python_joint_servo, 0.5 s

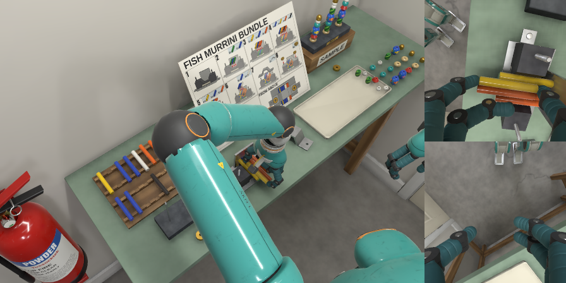R joints 87 64 -60 124 99 -95 -10, 362 -158 166, 0 0 -100, 0 100 0, 50, tips 0 -34 146, 12 33 147, -12 33 147. L joints 114 54 -116 106 -75 56 104, 448 165 59, 2 2 -100, 77 64 2, 56, tips 0 66 147, 12 -29 147, -12 15 123. Torso joints 479. Base. Camera -33 358 933, 57 -6 -82, -11 -99 0
right.servo_j([1.521, 1.117, -1.053, 2.162, 1.722, -1.663, -0.183])
right.gripper.move(0.050)
right.move_thumb(0.000, -0.034, 0.146)
right.move_index(0.012, 0.033, 0.147)
right.move_middle(-0.012, 0.033, 0.147)
left.servo_j([1.998, 0.951, -2.031, 1.844, -1.317, 0.973, 1.808])
left.gripper.move(0.056)
left.move_thumb(0.000, 0.066, 0.147)
left.move_index(0.012, -0.029, 0.147)
left.move_middle(-0.012, 0.015, 0.123)
torso.move(0.479)
base.move(0.000, 0.000, 0.000)

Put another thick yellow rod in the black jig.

right.servo_j([1.522, 1.116, -1.053, 2.161, 1.722, -1.663, -0.183])
left.servo_j([2.000, 0.945, -2.034, 1.843, -1.322, 0.977, 1.815])
left.gripper.move(0.061)
left.move_thumb(0.000, 0.073, 0.146)
left.move_index(0.012, -0.031, 0.147)
